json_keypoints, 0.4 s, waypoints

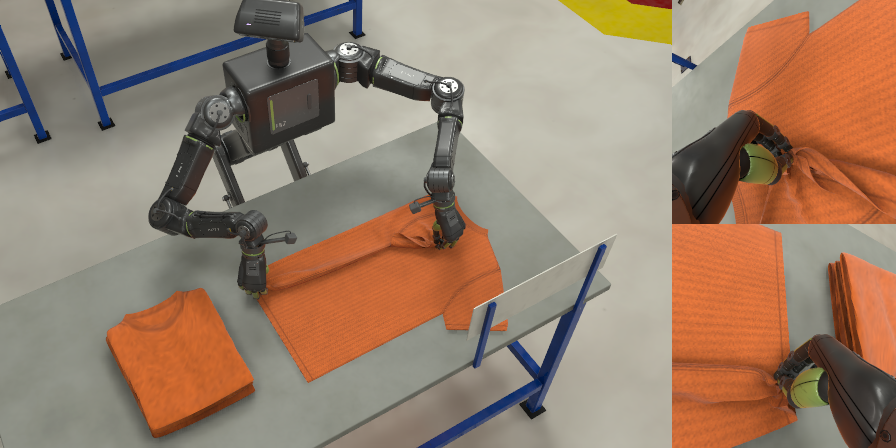R 455 -300 31, -27 20 -94, 77 -54 -34, 0, tips 15 52 119, 22 56 126, 5 57 126, -12 49 121, -27 51 109. L 570 202 33, -34 -6 -94, -93 -15 34, 0, tips 17 -47 121, 22 -59 126, 4 -52 124, -12 -49 122, -28 -51 109. Base. Camera 1598 -709 1721, -56 31 -77, 50 86 -1
{"right": {"points": [487.8, -323.9, 143.5, 447.3, -294.6, 34.0, 462.7, -305.3, 27.2], "thumb": [15.5, 51.9, 119.0], "index": [21.6, 56.5, 126.2], "middle": [4.7, 56.7, 126.1], "ring": [-12.4, 49.2, 121.5], "little": [-27.5, 51.0, 109.1]}, "left": {"points": [610.8, 209.0, 145.7, 561.0, 200.3, 36.4, 579.5, 203.4, 29.6], "thumb": [17.0, -47.1, 121.4], "index": [21.7, -59.4, 126.4], "middle": [3.6, -52.5, 123.8], "ring": [-12.2, -49.5, 122.0], "little": [-27.9, -51.2, 109.0]}, "base": [0.0, 0.0, 0.000]}

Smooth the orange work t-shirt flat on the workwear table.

{"right": {"points": [487.6, -323.8, 143.0, 447.1, -294.6, 33.4, 462.6, -305.4, 26.7], "thumb": [21.3, 79.8, 99.7], "index": [19.2, 28.6, 112.0], "middle": [5.1, 42.4, 118.4], "ring": [-12.2, 49.5, 122.0], "little": [-27.4, 51.6, 109.1]}, "left": {"points": [610.8, 209.0, 144.1, 560.7, 200.3, 34.9, 579.3, 203.4, 28.0], "thumb": [21.4, -81.5, 98.4], "index": [19.5, -29.9, 112.2], "middle": [4.3, -43.8, 118.5], "ring": [-12.2, -49.8, 121.9], "little": [-27.7, -51.7, 109.0]}, "base": [0.1, 0.0, 0.000]}
